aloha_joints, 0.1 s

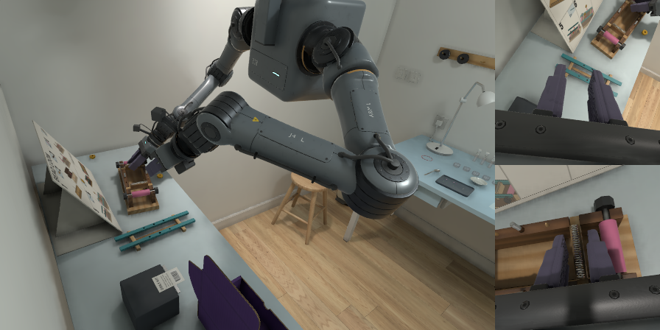R joints -6 48 -36 99 5 -34 -126, 463 -324 75, 70 0 -71, 1 -100 0, 26. L joints 35 62 -41 126 -57 -11 -106, 446 150 349, 35 -61 -71, -86 -50 0, 30. Torso joints 721. Base. Camera 560 805 765, -42 -75 -52, -90 43 10
[0.613, 1.079, -0.712, 2.208, -0.987, -0.192, -1.855, 0.31, -0.110, 0.836, -0.633, 1.734, 0.094, -0.596, -2.205, 0.28, 0.721, 0.000, 0.000, 0.000]

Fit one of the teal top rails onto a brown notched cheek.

[0.613, 1.079, -0.712, 2.208, -0.987, -0.192, -1.855, 0.31, -0.109, 0.835, -0.633, 1.735, 0.094, -0.599, -2.206, 0.28, 0.721, 0.000, 0.000, 0.000]
